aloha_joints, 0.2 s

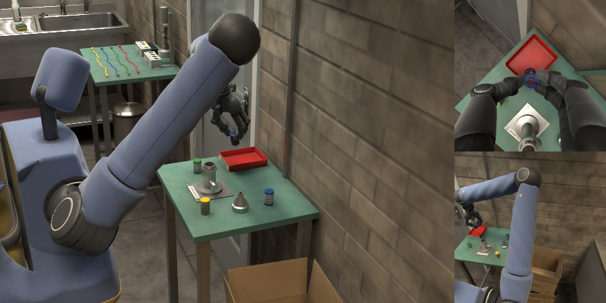R joints 140 9 -113 109 -52 21 -109, 682 175 1025, 32 17 -93, 57 -82 4, 17, tips 0 -20 175, 15 20 177, -15 19 177. Torso joints 457. Camera -115 -1372 1789, 40 81 -43, 90 -44 1
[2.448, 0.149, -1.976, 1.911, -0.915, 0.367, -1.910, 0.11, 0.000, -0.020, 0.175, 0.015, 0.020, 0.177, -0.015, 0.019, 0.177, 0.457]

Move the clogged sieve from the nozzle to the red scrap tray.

[2.415, 0.062, -2.010, 1.756, -0.963, 0.541, -1.985, 0.01, 0.000, 0.009, 0.160, 0.015, -0.005, 0.167, -0.015, -0.005, 0.166, 0.457]
